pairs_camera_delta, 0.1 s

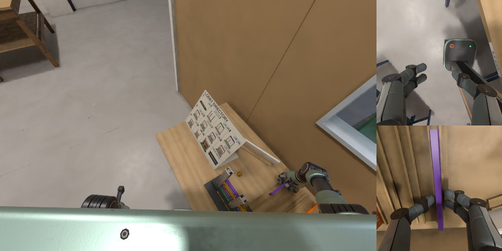R 556 338 860, 0 56 83, -48 -73 48, 18, tips 0 -18 144, 12 17 146, -12 17 146. L -250 359 603, -3 55 83, 100 7 -1, 49, tips 0 34 146, 12 -32 146, -12 -32 146. Base. Camera 942, 0 -55 -83

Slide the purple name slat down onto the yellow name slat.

R: position x=+0 y=+0 z=-1 rotation rx=+0.1 ry=+0.1 rz=-0.1 grip=+3 thumb thumb_x=+0 thumb_y=-2 thumb_z=+1 index index_x=+0 index_y=+1 index_z=+1 middle middle_x=+0 middle_y=+2 middle_z=+1 | L: position x=+0 y=+1 z=-1 rotation rx=+0.1 ry=+0.0 rz=+0.0 grip=+1 thumb thumb_x=+0 thumb_y=+0 thumb_z=+0 index index_x=+0 index_y=+0 index_z=+0 middle middle_x=+0 middle_y=+0 middle_z=+0 | base forward=+0 left=+0 turn_left=+0.0
